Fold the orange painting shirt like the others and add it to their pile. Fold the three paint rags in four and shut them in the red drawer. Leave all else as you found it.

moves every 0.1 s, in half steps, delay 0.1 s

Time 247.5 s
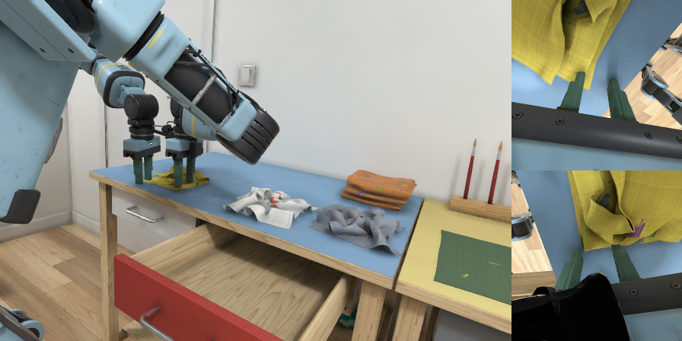C514 R453568463500600500543500590042e494520399 L420572472502600505471505404040e360480501

R500514500 L503502511497498501500
R499514502 L500504507494500501500
R499512502 L501506503492500502500
R502508501
L499506502
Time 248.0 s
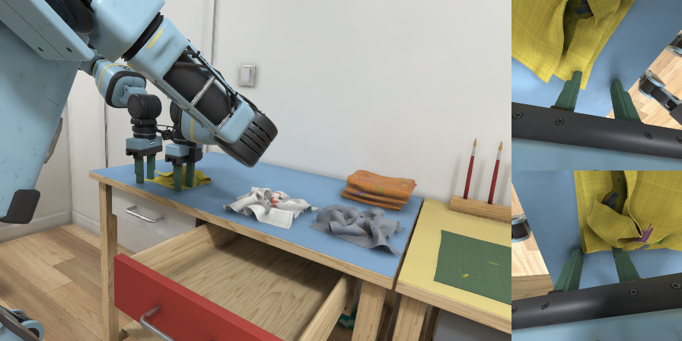C514 R453572463500600500543500590042e494521398 L421572473501600501472501404041e358480502

hold
hold
R503486499500502500504 L499498502499500502497
R504468498500502500508 L499490502499500502494
R503460499 L500486500499500502500
R501462503498500499503 L499484502499502502487
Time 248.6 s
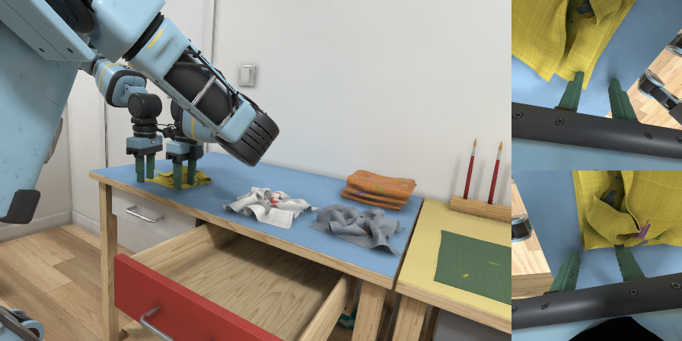C514 R453569463500600501543500590050e495520398 L421571474501600501472501404035e358480502

R492476514497504501500 L494488513500514500500
R482488526500508500503 L489494529500526500487
R476494535500512500500 L488498535500530500500e482488506
R479496534500512500500 L491498534500530500500e485488505
R487508520 L495504520500520500500
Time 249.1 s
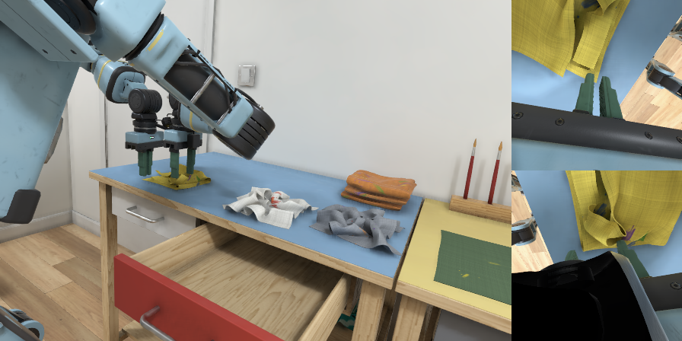C514 R450563468500600500548500587056e492518404 L419568479500600500457500410010e355477503

R497520505 L499512506
R500524500 L500512500
R501524498 L501512498
R500524500 L500514500
R500522500 L500514500
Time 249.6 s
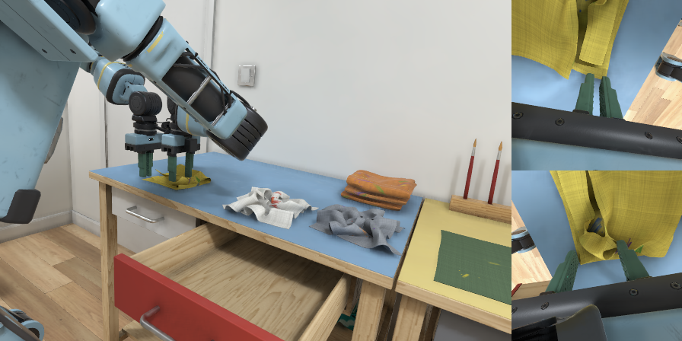C514 R448567470500600500551500586056e489520406 L418570481500600500449500414010e354478503

R500514500
hold
hold
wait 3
R501500503500500500490
R503500507500500500479
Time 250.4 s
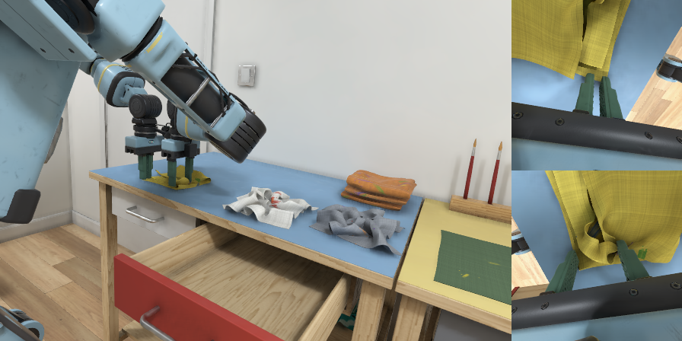C514 R449570470500600500551500586056e488521405 L418572481500600500449500414010e354479503

R505500508
R503500507500500500490
R503500507
R505500508500500500490
R505500508500500500490e504490505
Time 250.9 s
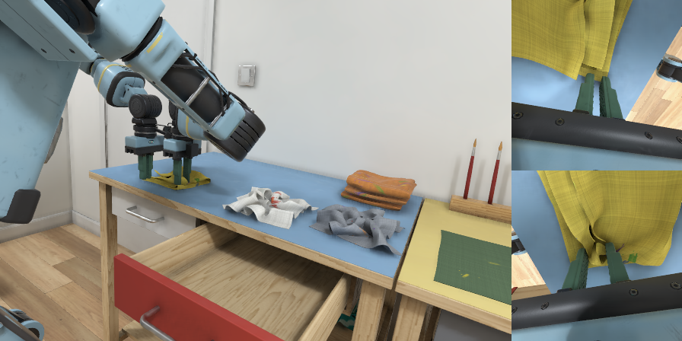C514 R450570472500600500551500586019e488520406 L418572481500600500449500414010e354479503

R503500507500500500492
R506500506500500500492
R504502505
R502502504500500500495
hold
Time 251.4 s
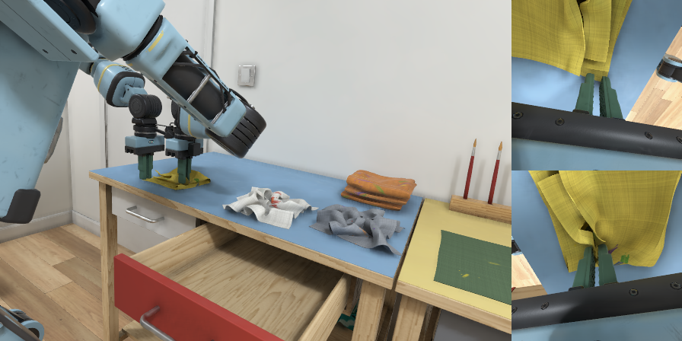C514 R450570474500600500551500586004e488519407 L418572481500600500449500414010e354479503

hold
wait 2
R502488501
R505474503
R506468506
R505468508
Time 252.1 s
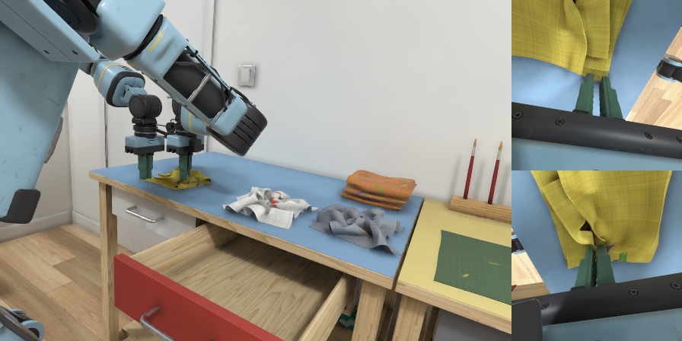C514 R451566474500600500551500586004e489518408 L418572481500600500449500414010e354479503

R512464512
R520462517
R524460522 L500502500
R525462525
R532468532505504496500
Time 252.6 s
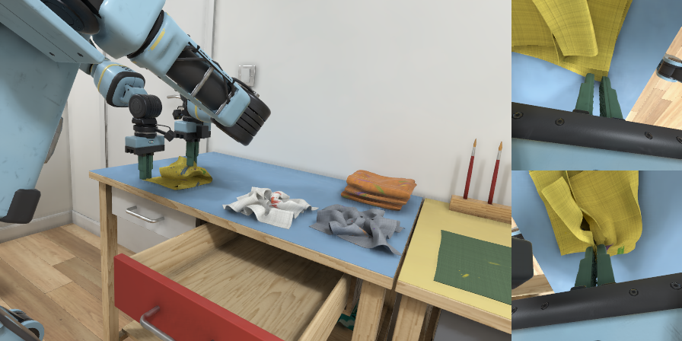C514 R456556479500600500551500586004e490513411 L418572481500600500449500414010e354479503

R538478537510508492500
R543482541511510490500
R543486541512510491500
R544500543512508491500
R548516544513508490500
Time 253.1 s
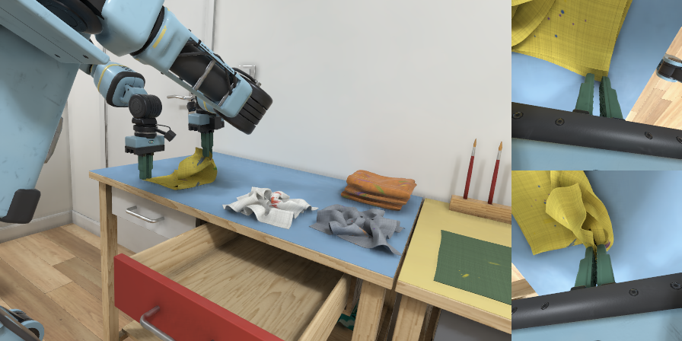C514 R466551489507599509557489582004e491507414 L418572481500600500449500414010e354479503

R547522545516510489500
R547524543516510489500
R539530536515506491500
R530536528512504491500
R525538525512506491500
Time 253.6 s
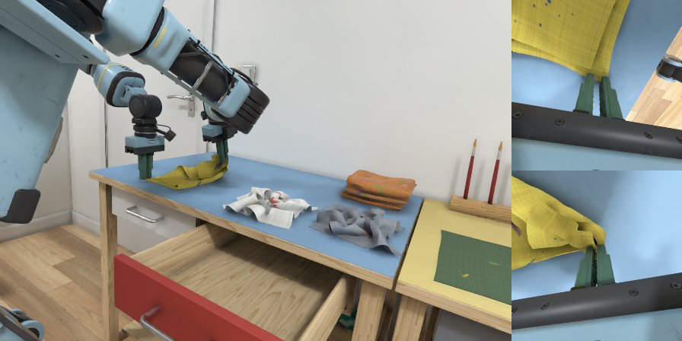C514 R478558500517596520560473575004e489507415 L418572481500600500449500414010e354479503

R523534524512506491500
R515522514
hold
hold
hold
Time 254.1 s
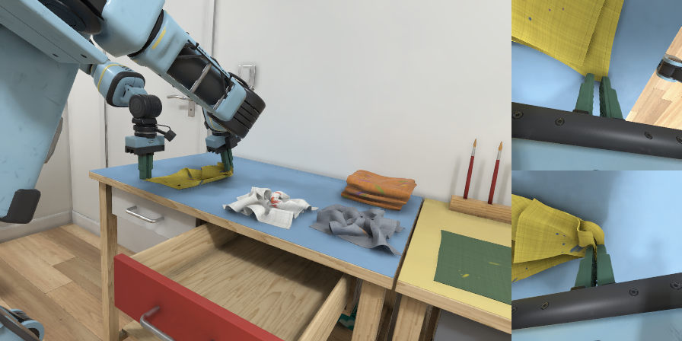C514 R482564504522594526561466571004e487510415 L418572481500600500449500414010e354479503

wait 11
R502500504501500498510
R504498505500500500516
R504498505
R504498505500500500510
R504500505
